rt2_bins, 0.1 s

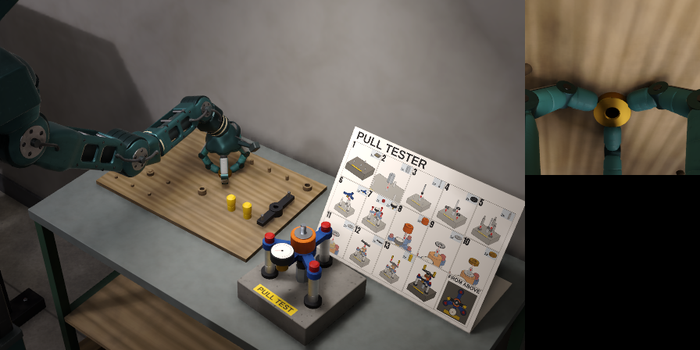R 678 24 10, 0 0 -100, -94 34 0, 33, tips 0 -25 136, 21 12 136, -21 12 136. Base. Camera -565 -1063 1271, 63 49 -61, 61 -79 -1

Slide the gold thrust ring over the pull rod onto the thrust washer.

0 128 128 128 128 128 128 225 128 130 127 127 127 126 129 127 126 128 128 128
